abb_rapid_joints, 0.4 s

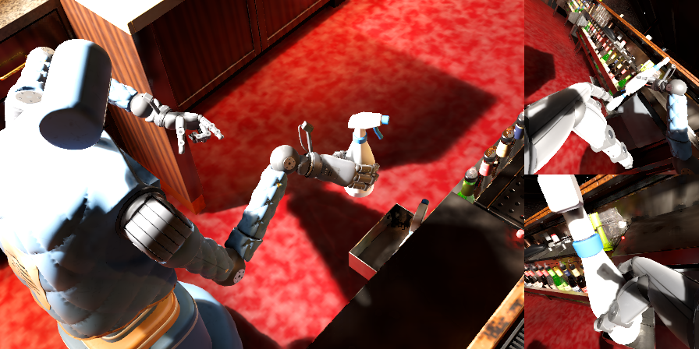R joints 29 1 -4 112 -38 -78 103, 650 -330 449, 82 3 -58, 4 -100 0, 72, tips 17 -1 124, 27 87 125, 6 89 124, -16 87 121. L joints 78 60 -104 114 17 13 129, 447 81 414, -35 -91 -23, -93 32 15, 71, tips 17 13 122, 29 -105 124, 6 -44 75, -13 -40 66. Torso joints 198. Camera -123 -912 1626, 38 50 -78, 69 -71 -11
T_ROB_R: MoveAbsJ [29.1,0.8,-4.0,112.1,-38.1,-77.9,102.5], vmax, fine, tool0;
T_ROB_R: g_MoveTo 72.2;
T_ROB_R: Set_thumb [17.0,-0.8,123.9];
T_ROB_R: Set_index [27.2,86.6,124.7];
T_ROB_R: Set_middle [5.6,89.2,124.4];
T_ROB_R: Set_ring [-16.1,86.5,121.2];
T_ROB_L: MoveAbsJ [77.7,59.9,-104.1,114.4,16.9,13.5,129.0], vmax, fine, tool0;
T_ROB_L: g_MoveTo 71.1;
T_ROB_L: Set_thumb [16.8,13.0,121.8];
T_ROB_L: Set_index [29.0,-104.9,123.5];
T_ROB_L: Set_middle [5.6,-44.3,74.9];
T_ROB_L: Set_ring [-13.1,-40.3,66.5];
Set_torso [197.8];

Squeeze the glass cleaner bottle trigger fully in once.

T_ROB_R: MoveAbsJ [28.4,-1.4,-2.1,108.0,-39.3,-74.8,101.8], vmax, fine, tool0;
T_ROB_R: g_MoveTo 57.6;
T_ROB_R: Set_thumb [20.4,29.2,123.8];
T_ROB_R: Set_index [26.3,69.8,123.5];
T_ROB_R: Set_middle [5.6,80.5,123.4];
T_ROB_R: Set_ring [-16.2,81.8,121.2];
T_ROB_L: MoveAbsJ [76.6,57.8,-105.4,110.5,17.8,15.4,129.3], vmax, fine, tool0;
T_ROB_L: g_MoveTo 70.8;
T_ROB_L: Set_thumb [16.8,12.6,122.0];
T_ROB_L: Set_index [29.1,-105.0,123.5];
T_ROB_L: Set_middle [5.6,-44.3,74.8];
T_ROB_L: Set_ring [-12.9,-40.0,66.9];
Set_torso [240.3];
